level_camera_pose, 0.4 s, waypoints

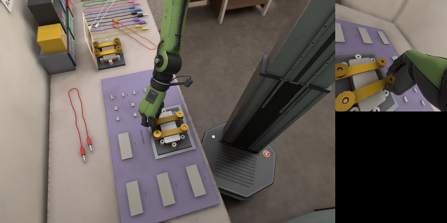R -46 658 353, -1 100 -2, -57 -2 -82, 18, tips 16 31 124, 24 63 125, 7 64 125, -10 41 60. Base. Camera 728, 0 86 51, 100 -1 0
R488664338499600498443498418018t500500500i500500500m500500500r500500500 B500500500

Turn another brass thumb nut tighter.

R488664338500600501421501438003t504540479i497481492m498479490r500501496
